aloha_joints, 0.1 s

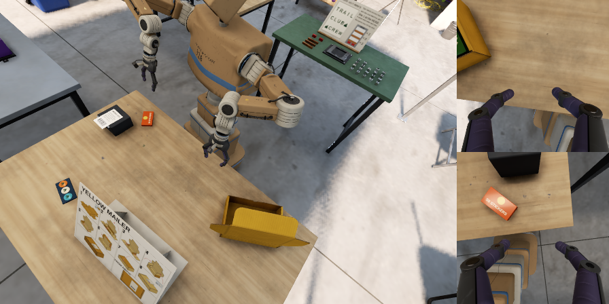R joints 119 23 -111 129 -70 2 -77, 349 -183 135, 21 0 -98, 0 -100 0, 77, tips 0 -47 146, 0 47 147. L joints 125 62 -122 124 -79 0 -102, 358 401 133, 19 8 -98, 33 -95 -1, 65, tips 0 41 146, 0 -40 147. Torso joints 472. Base. Camera 706 720 952, -44 -32 -84, -75 65 15
[2.189, 1.083, -2.121, 2.173, -1.372, -0.003, -1.775, 0.51, 0.000, 0.041, 0.146, 0.000, -0.040, 0.147, 2.080, 0.407, -1.943, 2.249, -1.216, 0.032, -1.336, 0.61, 0.000, -0.047, 0.146, 0.000, 0.047, 0.147, 0.472, 0.000, 0.000, 0.000]

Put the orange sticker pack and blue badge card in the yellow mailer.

[2.188, 0.905, -2.130, 2.267, -1.272, 0.020, -1.611, 0.51, 0.000, 0.041, 0.146, 0.000, -0.040, 0.147, 2.078, 0.406, -1.943, 2.250, -1.215, 0.029, -1.336, 0.61, 0.000, -0.047, 0.146, 0.000, 0.047, 0.147, 0.472, 0.000, 0.000, 0.000]
